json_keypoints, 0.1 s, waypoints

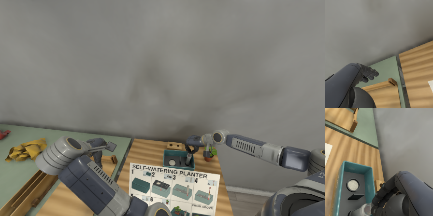R 481 -269 185, 3 2 -100, 73 68 3, 1, tips 14 36 124, 20 51 124, 4 52 124, -10 40 66, -21 39 59. L 435 173 351, 0 0 -100, -100 0 0, 96, tips 15 12 123, 21 -106 124, 4 -106 125, -13 -107 122, -28 -104 102. Base. Camera 110 -15 817, 79 -17 -59, -21 -98 0
{"right": {"points": [477.5, -271.6, 305.4, 473.3, -276.4, 185.1, 488.6, -262.2, 185.8], "thumb": [14.0, 35.9, 124.5], "index": [20.1, 51.4, 124.1], "middle": [3.9, 52.2, 124.1], "ring": [-9.9, 40.0, 66.2], "little": [-21.3, 39.1, 59.5]}, "left": {"points": [434.8, 173.0, 471.0, 377.0, 172.8, 350.9, 493.0, 172.8, 351.1], "thumb": [15.0, 12.0, 123.1], "index": [21.1, -105.7, 124.2], "middle": [4.0, -106.2, 125.3], "ring": [-12.5, -106.9, 121.5], "little": [-28.2, -104.4, 102.2]}, "base": [0.0, 0.0, 0.000]}

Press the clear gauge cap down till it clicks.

{"right": {"points": [480.4, -271.3, 300.0, 472.4, -279.0, 180.0, 487.8, -264.5, 179.9], "thumb": [13.1, 44.1, 124.3], "index": [22.5, 56.5, 126.4], "middle": [3.8, 57.0, 126.4], "ring": [-9.8, 40.1, 66.6], "little": [-20.7, 39.2, 59.5]}, "left": {"points": [440.3, 169.4, 470.2, 382.2, 169.5, 350.2, 498.2, 169.5, 350.1]}, "base": [0.3, 0.2, 0.000]}
